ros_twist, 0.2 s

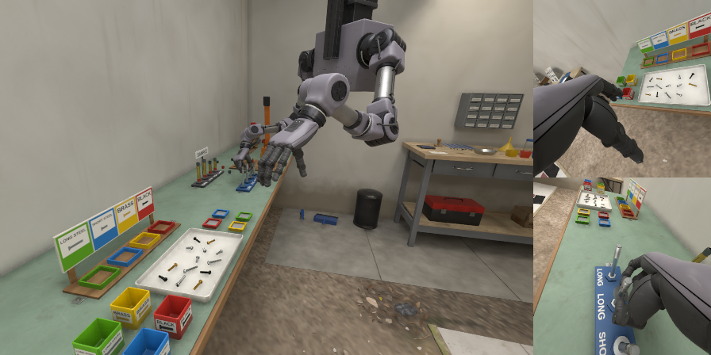R 363 -300 60, -19 29 -94, 93 35 -8, 13, tips 15 27 108, 23 65 109, 5 44 64, -12 42 57, -28 40 52. L 592 424 282, 0 0 -100, -100 0 0, 96, tips 15 12 123, 26 -105 124, 5 -106 125, -16 -106 122, -40 -102 103. Base. Camera 907 911 464, -46 -83 -31, -88 48 2

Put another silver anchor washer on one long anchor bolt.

right_twist: {linear: {x: -0.002, y: 0.000, z: -0.128}, angular: {x: 0.06, y: 0.03, z: 0.00}}
right_gripper: {position: 0.000}
right_thumb: {thumb_x: 0.000, thumb_y: 0.000, thumb_z: 0.000}
right_index: {index_x: 0.000, index_y: 0.000, index_z: 0.000}
right_middle: {middle_x: 0.000, middle_y: 0.000, middle_z: 0.000}
right_ring: {ring_x: 0.000, ring_y: 0.000, ring_z: 0.000}
right_little: {little_x: 0.000, little_y: 0.000, little_z: 0.000}
left_twist: {linear: {x: 0.000, y: 0.000, z: 0.000}, angular: {x: 0.00, y: 0.00, z: 0.00}}
left_gripper: {position: 0.096}
left_thumb: {thumb_x: 0.000, thumb_y: 0.000, thumb_z: 0.000}
left_index: {index_x: 0.000, index_y: 0.000, index_z: 0.000}
left_middle: {middle_x: 0.000, middle_y: 0.000, middle_z: 0.000}
left_ring: {ring_x: 0.000, ring_y: 0.000, ring_z: 0.000}
left_little: {little_x: 0.000, little_y: 0.000, little_z: 0.000}
cmd_vel: {linear: {x: 0.000, y: 0.000}, angular: {z: 0.00}}
